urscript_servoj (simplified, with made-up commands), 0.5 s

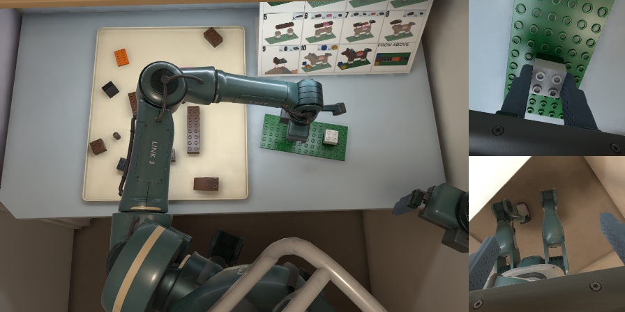R joints -19 140 57 112 -37 92 -123, 316 -169 376, 0 0 -100, 0 -100 0, 110. L joints 94 26 -110 90 -87 72 -10, 488 103 44, 1 0 -100, -96 -29 -1, 31. Torso joints 313. Base. Camera 112 84 1028, 24 12 -96, 45 -89 0
right: servoj([-0.3385, 2.4482, 0.9972, 1.9567, -0.6514, 1.5999, -2.1453])
right: rq_move(0)
left: servoj([1.6437, 0.4543, -1.9153, 1.5696, -1.5130, 1.2529, -0.1749])
left: rq_move(183)
set_torso([0.313])
set_base([0.000, 0.000, 0.0000])

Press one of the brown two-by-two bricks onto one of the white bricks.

right: servoj([-0.3382, 2.4484, 0.9972, 1.9581, -0.6514, 1.5990, -2.1444])
left: servoj([1.6600, 0.4789, -1.9109, 1.5964, -1.5074, 1.2643, -0.1756])
left: rq_move(166)
